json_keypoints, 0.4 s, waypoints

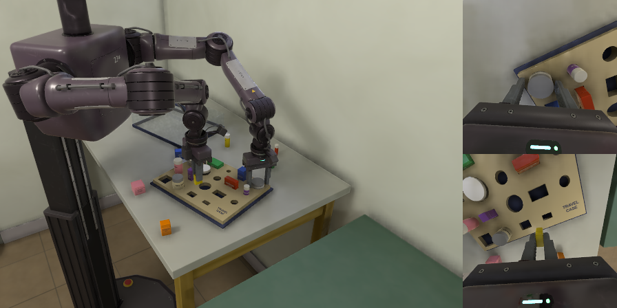R 370 36 127, -1 0 -100, 72 -69 0, 13. L 547 178 38, 0 0 -100, -84 -55 0, 57. Base. Camera 694 -855 771, -20 84 -51, 97 24 2
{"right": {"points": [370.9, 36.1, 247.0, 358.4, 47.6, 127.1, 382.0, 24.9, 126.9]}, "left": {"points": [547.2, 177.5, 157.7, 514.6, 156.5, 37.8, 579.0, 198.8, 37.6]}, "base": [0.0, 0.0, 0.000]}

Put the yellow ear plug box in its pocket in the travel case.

{"right": {"points": [374.2, 35.7, 239.6, 360.8, 42.6, 119.7, 387.0, 29.2, 119.6]}, "left": {"points": [546.2, 176.9, 160.7, 513.8, 155.8, 40.7, 578.2, 198.2, 40.7]}, "base": [0.1, -0.1, 0.000]}
